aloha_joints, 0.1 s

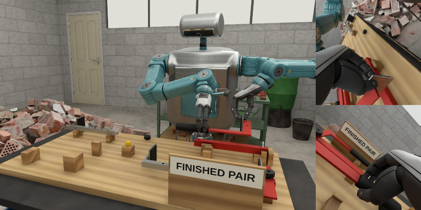R joints 75 -4 -72 90 10 -96 74, 558 92 949, 28 3 -96, 96 -1 28, 23, tips 15 28 124, 21 66 125, 4 67 125. L joints 97 81 -86 136 100 -53 -43, 384 222 959, 28 3 -96, -1 100 3, 5, tips 15 -37 124, 21 -57 125, 4 -57 125. Torso joints 253. Base. Camera 1411 221 1222, -92 -33 -22, -34 94 0
[1.690, 1.406, -1.502, 2.370, 1.752, -0.933, -0.759, 0.05, 0.015, -0.037, 0.124, 0.021, -0.057, 0.125, 0.004, -0.057, 0.125, 1.304, -0.066, -1.249, 1.575, 0.176, -1.683, 1.294, 0.24, 0.015, 0.028, 0.124, 0.021, 0.066, 0.125, 0.004, 0.067, 0.125, 0.253, 0.000, 0.000, 0.000]

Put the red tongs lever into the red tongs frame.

[1.670, 1.581, -1.508, 2.355, 1.877, -0.959, -0.994, 0.00, 0.016, -0.049, 0.120, 0.020, -0.049, 0.122, 0.005, -0.054, 0.123, 1.399, -0.184, -1.385, 1.452, 0.256, -1.655, 1.437, 0.08, 0.016, 0.039, 0.121, 0.021, 0.057, 0.123, 0.004, 0.065, 0.125, 0.252, 0.000, 0.000, 0.000]
